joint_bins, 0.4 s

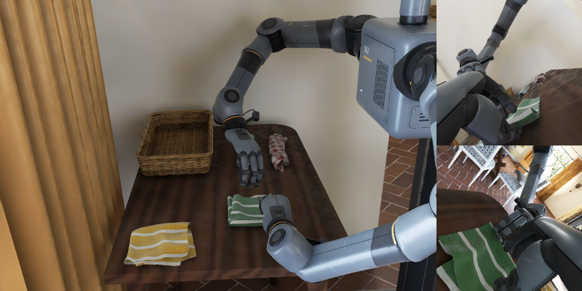R joints 76 56 -99 98 -39 38 83, 448 9 88, 8 18 -98, -39 91 13, 42, tips 17 18 124, 26 76 125, 6 76 125, -15 76 121. L joints 14 66 -61 98 -13 52 48, 388 110 28, 3 -71 -70, -4 70 -71, 17, tips 17 -30 124, 25 -63 125, 6 -64 125, -14 -63 121. Torso joints 616. Base. Camera 538 1063 648, -1 -92 -40, -100 3 -4

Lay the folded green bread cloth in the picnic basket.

144 97 120 100 140 113 178 112 128 128 128 128 128 128 128 128 128 128 128 128 128 128 128 128 128 128 128 45 128 128 128 128 128 128 128 128 128 128 128 128 128 128 128 128
